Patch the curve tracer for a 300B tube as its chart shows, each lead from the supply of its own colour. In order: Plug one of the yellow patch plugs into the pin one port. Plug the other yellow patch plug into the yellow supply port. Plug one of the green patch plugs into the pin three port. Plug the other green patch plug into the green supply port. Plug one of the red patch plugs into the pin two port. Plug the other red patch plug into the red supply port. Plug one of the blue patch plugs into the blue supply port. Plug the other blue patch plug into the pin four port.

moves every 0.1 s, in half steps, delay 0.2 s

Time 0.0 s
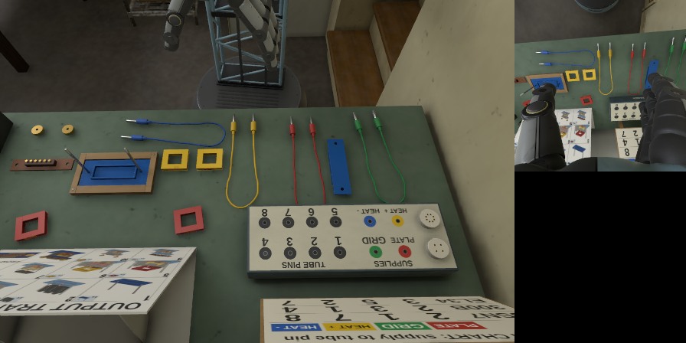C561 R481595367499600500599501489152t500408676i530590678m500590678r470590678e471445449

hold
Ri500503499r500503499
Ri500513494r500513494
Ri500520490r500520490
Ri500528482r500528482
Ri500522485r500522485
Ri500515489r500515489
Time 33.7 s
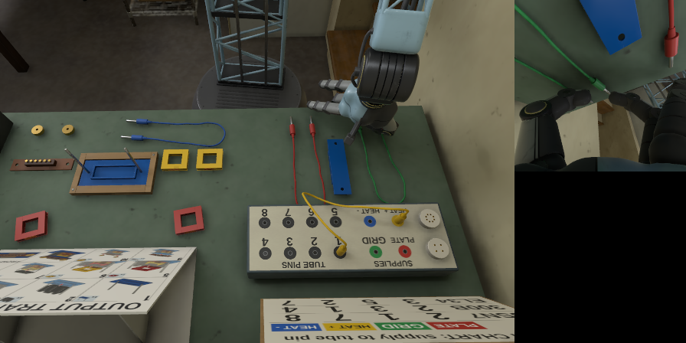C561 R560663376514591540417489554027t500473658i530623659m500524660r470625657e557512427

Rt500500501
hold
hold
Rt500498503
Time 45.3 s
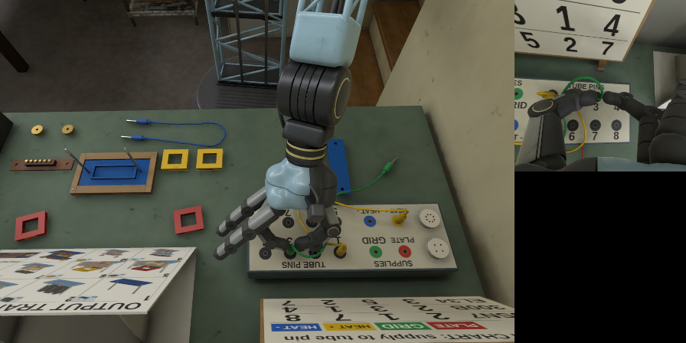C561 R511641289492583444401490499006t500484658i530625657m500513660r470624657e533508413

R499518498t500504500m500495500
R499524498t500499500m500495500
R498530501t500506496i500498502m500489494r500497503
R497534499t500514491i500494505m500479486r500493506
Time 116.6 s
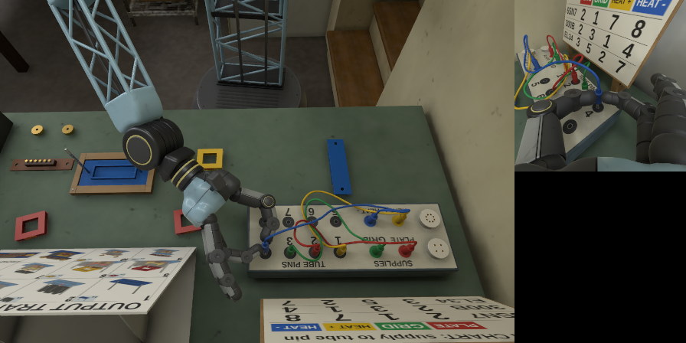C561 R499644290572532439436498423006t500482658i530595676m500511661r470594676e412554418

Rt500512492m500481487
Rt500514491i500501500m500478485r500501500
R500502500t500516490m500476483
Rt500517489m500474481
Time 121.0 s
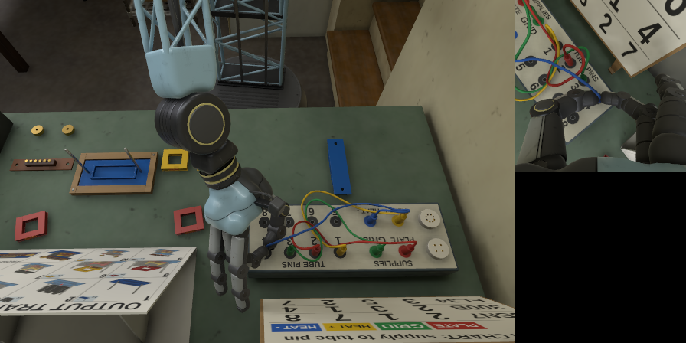C561 R501645289538582458436490424000t500486657i530600674m500510659r470599674e466510402

R500520500t500517489i500501499m500473481r500500499
R500514500t500506495i500512493m500487491r500512494
R502506499t500493499i500524485m500506498r500524485
R501496502t500487502m500514501
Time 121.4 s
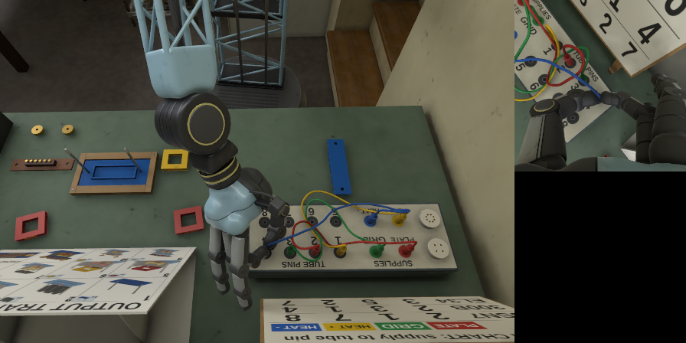C561 R501645289538582458436490424000t500486657i530595676m500510660r470596676e466510403

R492478511t500486503i500515489m500517502r500516489
R484458521t500490502i500510492m500514503r500510492
R480444536t500496500m500505501
R487436551
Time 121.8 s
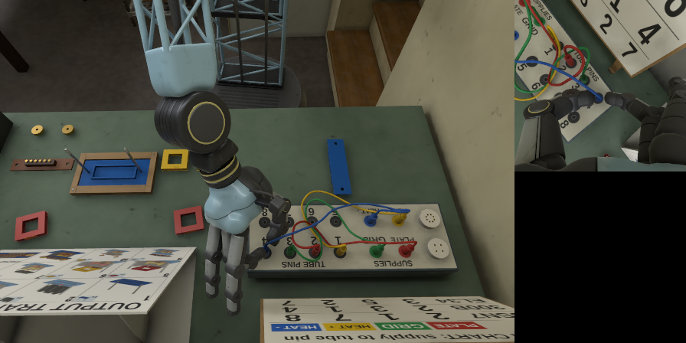C561 R500643290537583458436490423019t500477658i530618662m500520659r470619662e465507403

R511442573503500501500m500498500
R532454589504498500500
R551464600506498499500m500499500
R554468603508498498500
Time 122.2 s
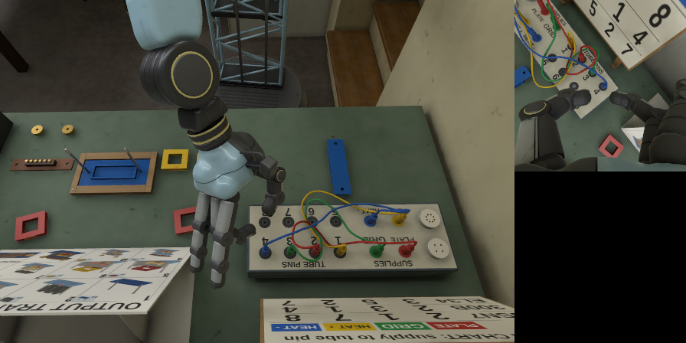C561 R498631300537583457436489424028t500473658i530624657m500525660r470625657e461492410

R557470604
R559474603506498499500
R554482598506498499500
R548486586508498498500
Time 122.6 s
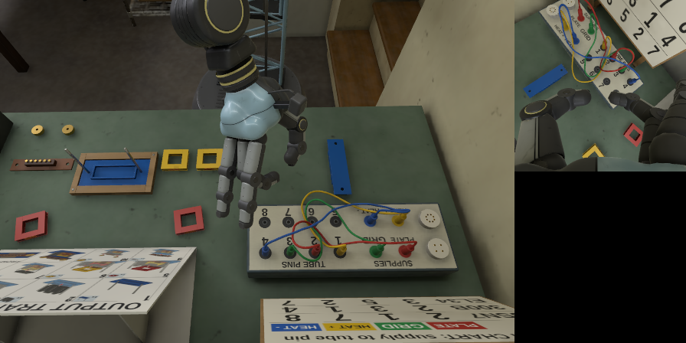C561 R508624319538584460437492423028t500473658i530624657m500524660r470625657e459477419

R533492559511496499500
R520496532513496500500e560476509
R511500513511498499500e550486502
hold
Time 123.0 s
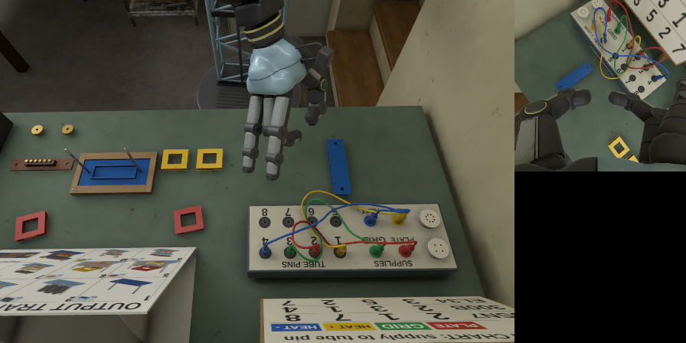C561 R519620339539585465437496422028t500473658i530624657m500524660r470625657e461469425

hold
hold
hold
R500500500
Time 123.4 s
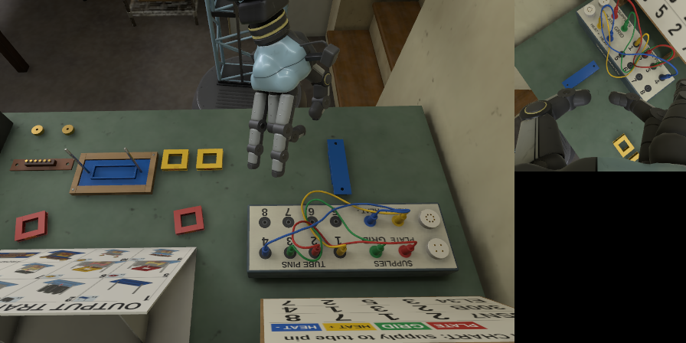C561 R520620341539587469438500422028t500473658i530624657m500524660r470625657e467467425

hold
hold
hold
hold
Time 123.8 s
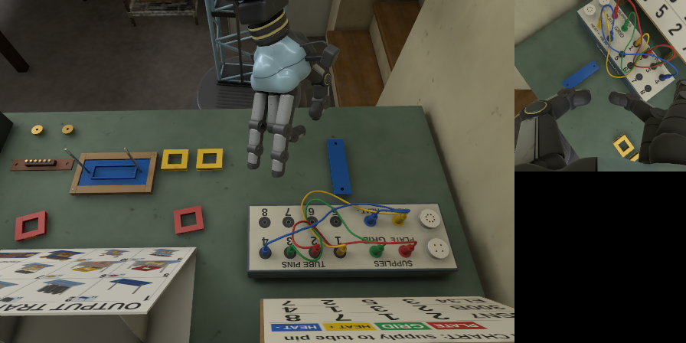C561 R520620341539587469438500422028t500473658i530624657m500524660r470625657e467467425

hold
hold
hold
hold
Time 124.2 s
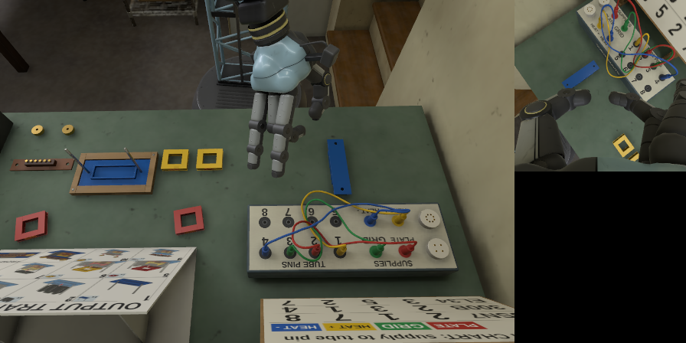C561 R520620341539587469438500422028t500473658i530624657m500524660r470625657e467467425

hold
hold
hold
hold
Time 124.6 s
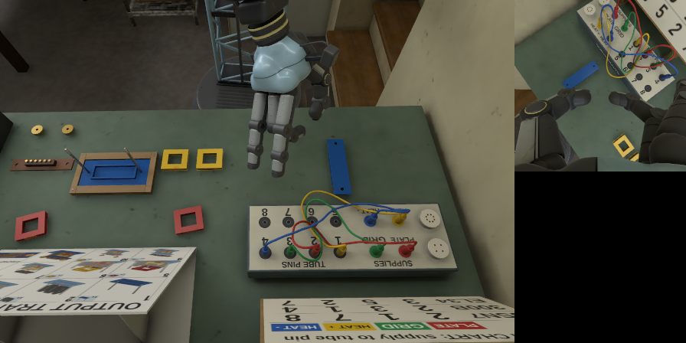C561 R520620341539587469438500422028t500473658i530624657m500524660r470625657e467467425

done
